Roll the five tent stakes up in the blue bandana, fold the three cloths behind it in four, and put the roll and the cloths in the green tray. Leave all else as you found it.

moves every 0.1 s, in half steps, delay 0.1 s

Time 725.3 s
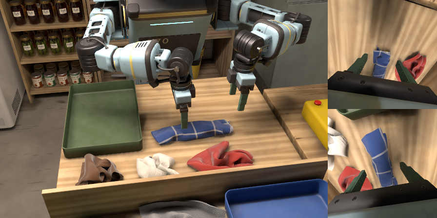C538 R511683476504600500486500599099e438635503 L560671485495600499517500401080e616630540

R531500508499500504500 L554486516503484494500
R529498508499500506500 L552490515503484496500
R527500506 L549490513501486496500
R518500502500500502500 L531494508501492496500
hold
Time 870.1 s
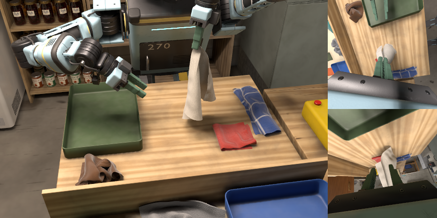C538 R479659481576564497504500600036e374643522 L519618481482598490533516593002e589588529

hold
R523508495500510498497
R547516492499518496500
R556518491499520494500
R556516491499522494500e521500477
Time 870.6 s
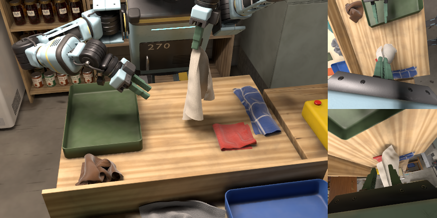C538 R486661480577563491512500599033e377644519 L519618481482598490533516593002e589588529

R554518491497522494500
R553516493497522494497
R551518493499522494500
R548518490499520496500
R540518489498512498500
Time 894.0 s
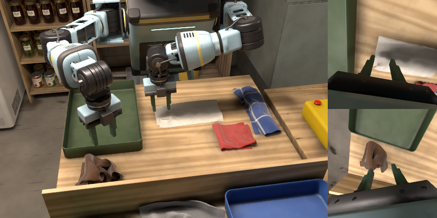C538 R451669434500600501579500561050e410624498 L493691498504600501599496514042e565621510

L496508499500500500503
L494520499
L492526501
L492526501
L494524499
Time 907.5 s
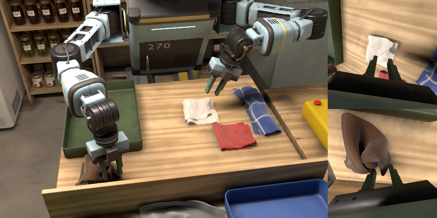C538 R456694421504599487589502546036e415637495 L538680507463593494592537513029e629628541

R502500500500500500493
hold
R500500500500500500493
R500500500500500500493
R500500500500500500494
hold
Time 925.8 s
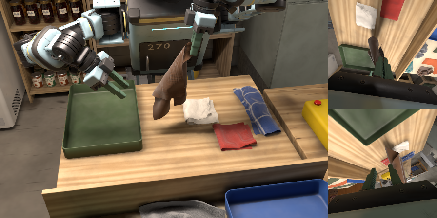C538 R466648466567575503515482597035e381638515 L517618472481598491513493401002e581595522

hold
hold
hold
hold
hold
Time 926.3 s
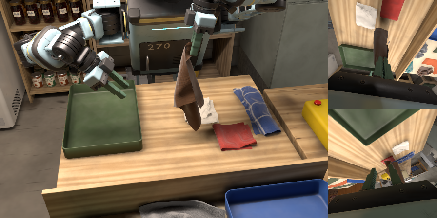C538 R466648466567574503514483597035e380638515 L517618472481598491513493401002e581595522

hold
hold
hold
hold
hold
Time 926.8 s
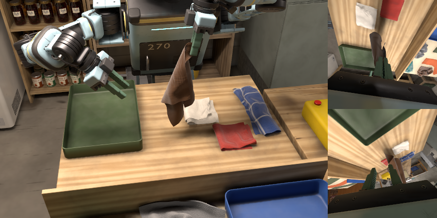C538 R466648466567575503515483597035e380638515 L517618472481598491513493401002e581595522

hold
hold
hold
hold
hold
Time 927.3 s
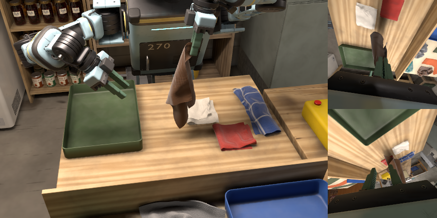C538 R466648466567575503515483597035e380638515 L517618472481598491513493401002e581595522

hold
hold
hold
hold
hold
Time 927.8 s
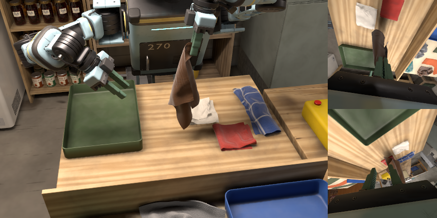C538 R466648466567575503515483597035e380638515 L517618472481598491513493401002e581595522

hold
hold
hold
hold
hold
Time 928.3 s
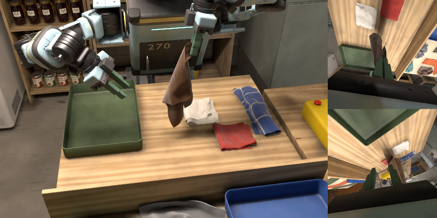C538 R466648466567575503515483597035e380638515 L517618472481598491513493401002e581595522

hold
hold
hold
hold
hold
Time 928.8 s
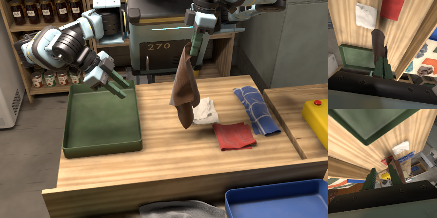C538 R466648466567575503515483597035e380638515 L517618472481598491513493401002e581595522

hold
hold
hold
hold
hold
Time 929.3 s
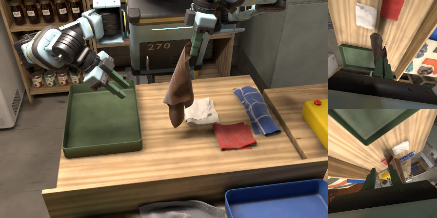C538 R466648466567575503515483597035e380638515 L517618472481598491513493401002e581595522

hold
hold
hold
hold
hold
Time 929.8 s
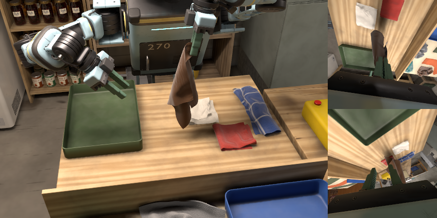C538 R466648466567575503515483597035e380638515 L517618472481598491513493401002e581595522

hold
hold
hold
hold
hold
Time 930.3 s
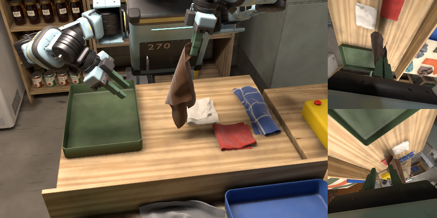C538 R466648466567575503515483597035e380638515 L517618472481598491513493401002e581595522

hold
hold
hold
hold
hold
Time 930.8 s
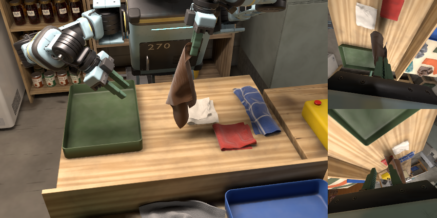C538 R466648466567575503515483597035e380638515 L517618472481598491513493401002e581595522

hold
R502502502496500497500 L500500502498516500500
R503504505495498495500 L498498502496532499500
R503506506495498495500 L498498502496538501500
R503506505495498495500 L498500502496538501500
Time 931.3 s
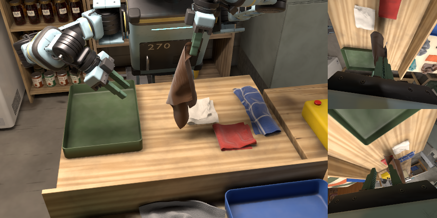C538 R466649467568573502513485598035e379639516 L516617472479598492498491400002e581596521

R505504505495498495500 L497500504496538499500e498504498
R505504505495498495500 L497500504496538499500
R503506506495498495500 L497498504496538499500
R503506506493498495500 L498500502496536499500
R503504506493498495500 L498500502496536499500
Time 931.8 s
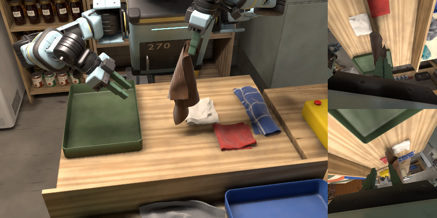C538 R467651468571570499511490599035e377641519 L516617473478597496463488408002e580598520

R503504505495496495500 L498500502498538500500
R503504505495496495500 L497498504496538499500e492500499
R503504505495498495500e490498511 L497500504496538499500
R505504507497498495500 L497498504494538501500
R505504505497498495500 L497500504494536501500
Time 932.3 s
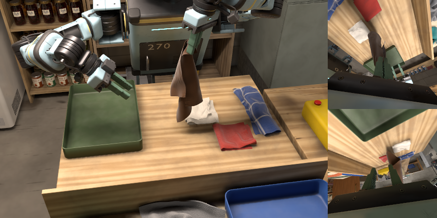C538 R468652469574567497509494599035e375641520 L515617473478597500436486424002e578599519

R504506503497498495500 L499502504494536501500
R504504503 L497500504494538503500
R503502505499498496500 L497500504494538503500
R503502505497498495500 L497500504494538501500
R503502505497498495500 L497500504492538501500
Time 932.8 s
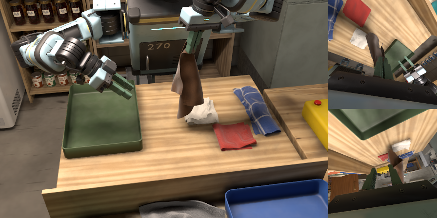C538 R469653471577564497506497600035e374643522 L515617474476597503413480455002e578602518

R503504505499498496500 L497500504492536503500e502500500
R505504505499498496500 L497500504494536503500
R505502505497498495500 L497498504494538501500e497496504
R503502505497498494500 L497500504494538501500e499488506
R503502505 L497500504494534501500
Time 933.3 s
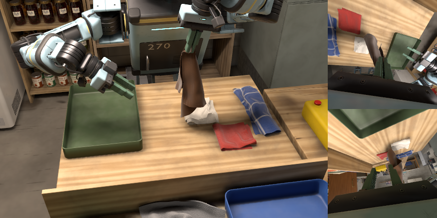C538 R470653472579561497505499600035e373644523 L514617475476597504404477486002e577601518

R502502502 L500498502496522501500
hold
hold
hold
hold
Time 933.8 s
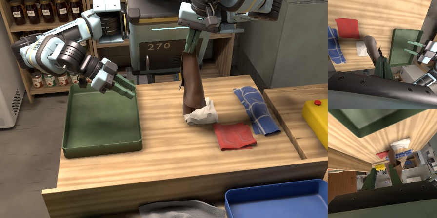C538 R471654472580559497504500600035e373644524 L514617476477597505403476504002e577601518

hold
hold
hold
hold
hold
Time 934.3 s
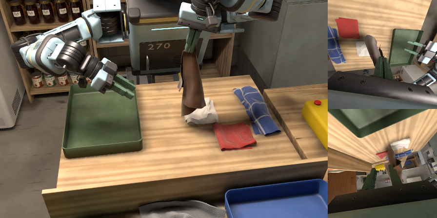C538 R471654472580559497504500600035e373644524 L514617476477597505403476503002e577601518

hold
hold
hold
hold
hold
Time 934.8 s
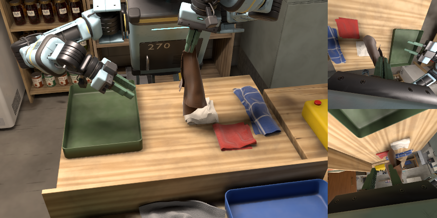C538 R471654472580559497504500600035e373644524 L514617476477597505403476503002e577601518

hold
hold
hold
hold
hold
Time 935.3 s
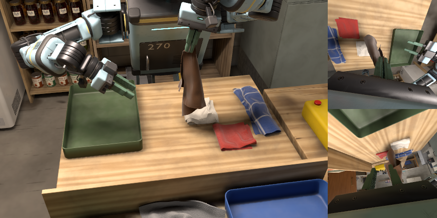C538 R471654472580559497504500600035e373644524 L514617476477597505403476503002e577601518

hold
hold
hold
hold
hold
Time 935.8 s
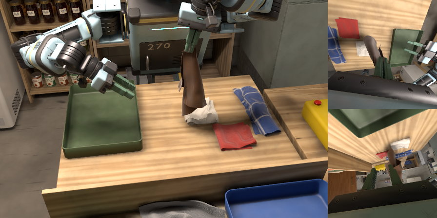C538 R471654472580559497504500600035e373644524 L514617476477597505403476503002e577601518

R504498501498498498500 L500500500500502500500
R516492500498490498500 L500500500498512502500
R531486498500482498500 L500500500495524503500
R539482497502480498500 L500502498495528503500
R539482497500480498500 L500502498495528503500
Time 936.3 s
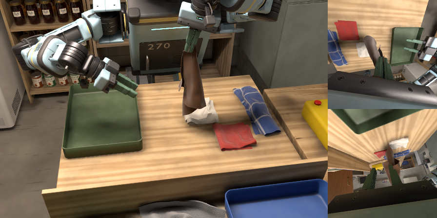C538 R475652472581558504495500600035e378645518 L514617476476597506404475515002e577602518

R536482499500478498500 L498500500494528503500
R536482499500478498500 L500500502494528501500
R536484499500480498500 L500500502496528501500e498498502
R536488501500480498500 L500500500495528503500
R532494504500480498500 L500498500494528503500
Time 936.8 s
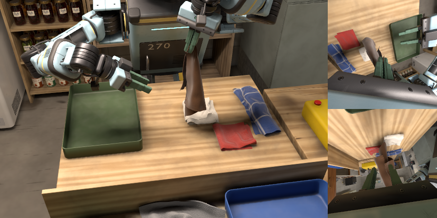C538 R485647472580557520476500597035e390645507 L513617476476597508412475541002e576602517

R529502506501482496500 L500500500496528501500
R529508510503482496500e529502482 L500500500496528501500
R529512512503482496497 L500500500495528503500
R529510510500482498500
R525512509500484498500 L500500500498506500500
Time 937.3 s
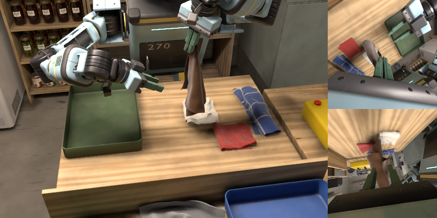C538 R493648473577554533461500592031e397646503 L513617476476597510425475561002e575603516

R515508506500490498500
L500500500500500500500
hold
L500500500
hold
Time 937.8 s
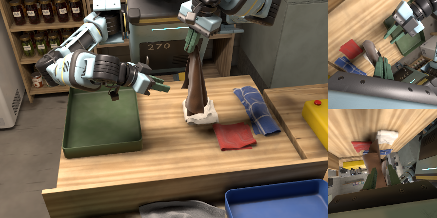C538 R496650475575553539454500589032e401648501 L514617476476597510427475563002e575604516

hold
hold
hold
hold
hold
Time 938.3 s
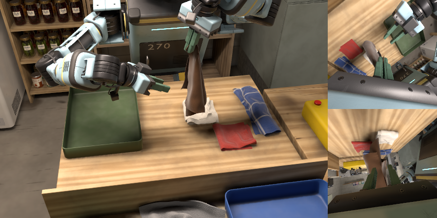C538 R496650475575553539454500589032e401648501 L514617476476597510427475563002e575604516

hold
hold
hold
hold
hold
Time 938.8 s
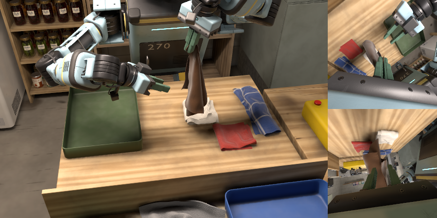C538 R496650475575553539454500589032e401648501 L514617476476597510427475563002e575604516

hold
hold
hold
hold
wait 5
R517504506502492498497
